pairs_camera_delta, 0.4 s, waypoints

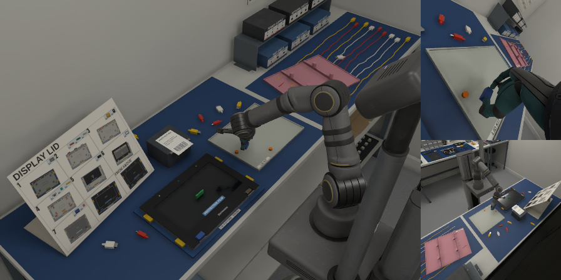R 129 16 1627, 0 73 69, 41 -62 66, 14, tips 14 21 91, 14 56 92, 5 38 53. Base. Camera 1169, 0 -73 -68

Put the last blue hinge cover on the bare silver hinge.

position x=-1 y=+103 z=-111 rotation rx=-0.5 ry=+9.5 rz=+8.5 grip=-14 thumb thumb_x=+0 thumb_y=+6 thumb_z=-2 index index_x=+1 index_y=-7 index_z=-3 middle middle_x=+0 middle_y=+0 middle_z=+0 | base forward=+0 left=+0 turn_left=+0.0
